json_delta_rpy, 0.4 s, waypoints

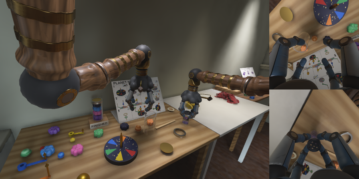R 561 -372 75, 0 0 -100, 0 100 0, 39, tips 0 -28 179, 27 0 179, 0 30 179, -31 0 179. L 554 -2 200, 8 -4 -100, -37 93 -7, 90, tips 0 55 179, 54 0 179, 0 -55 179, -55 0 179. Base. Camera -36 247 516, 89 -32 -33, -33 -94 4

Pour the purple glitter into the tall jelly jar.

{"right": {"position": {"x": 0.1, "y": 0.0, "z": -0.2}, "grip": 0.10, "thumb": {"thumb_x": 0.0, "thumb_y": 12.0, "thumb_z": -5.0}, "index": {"index_x": -14.5, "index_y": 0.0, "index_z": -7.5}, "middle": {"middle_x": 0.0, "middle_y": -16.7, "middle_z": -7.3}, "ring": {"ring_x": 17.7, "ring_y": 0.0, "ring_z": -7.1}}, "left": {"position": {"x": 0.1, "y": 0.0, "z": 0.0}, "thumb": {"thumb_x": 0.0, "thumb_y": -0.8, "thumb_z": -0.5}, "index": {"index_x": 0.2, "index_y": -0.1, "index_z": 0.0}, "middle": {"middle_x": 0.0, "middle_y": 0.5, "middle_z": -0.1}, "ring": {"ring_x": -0.2, "ring_y": 0.0, "ring_z": 0.0}}, "base": {"forward": 0.1, "left": 0.1, "turn_left": 0.0}}
